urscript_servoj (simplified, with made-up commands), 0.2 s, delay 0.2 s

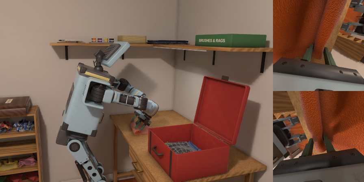R joints 92 -6 -108 48 -61 90 -39, 403 30 37, -62 -1 -78, 78 -1 -62, 36. L joints 99 27 -117 71 118 -87 -52, 418 210 33, -62 0 -78, -78 0 62, 36. Torso joints 465. Base. Camera -142 -1782 767, 27 94 -21, 96 -28 2
right: servoj([1.6105, -0.1004, -1.8834, 0.8460, -1.0652, 1.5784, -0.6752])
right: rq_move(172)
left: servoj([1.7343, 0.4643, -2.0381, 1.2442, 2.0622, -1.5168, -0.9128])
left: rq_move(171)
set_torso([0.465])
set_base([0.000, 0.000, 0.0000])

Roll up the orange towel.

right: servoj([1.6472, -0.0715, -1.8962, 0.9346, -1.1150, 1.4980, -0.6202])
right: rq_move(156)
left: servoj([1.7642, 0.5020, -2.0347, 1.3272, 1.9947, -1.4319, -0.8669])
left: rq_move(155)
